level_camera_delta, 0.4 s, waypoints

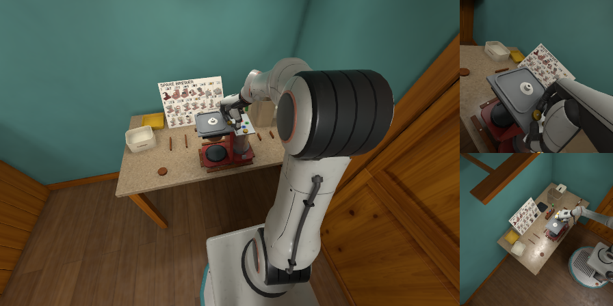R 4 556 644, 1 100 0, -56 1 83, 15, tips 24 41 155, 25 93 157, 9 62 105, -14 58 94, -30 56 84. Base. Camera 827, 0 77 64, 100 0 0

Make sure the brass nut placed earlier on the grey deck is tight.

R500501500500501501494t500506500i500498500m500500499r500500499l500501499 B500500500
